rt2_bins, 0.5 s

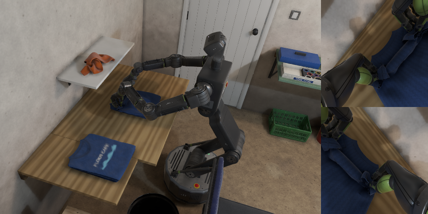R 648 -6 44, -15 -6 -99, 93 33 -16, 1, tips 15 36 124, 21 51 126, 3 52 127, -12 47 122, -27 49 109. L 625 183 43, -15 3 -99, -97 17 15, 0, tips 16 -35 126, 22 -51 126, 3 -50 127, -13 -47 122, -27 -49 109. Base. Camera -156 1484 1327, 25 -72 -65, -92 -39 7

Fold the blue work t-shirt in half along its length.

0 133 128 127 130 120 128 255 123 101 145 131 151 139 127 146 134 127 140 129 126 141 130 133 129 127 127 122 128 255 124 157 147 131 105 138 126 109 134 127 113 130 126 116 130 128 128 128
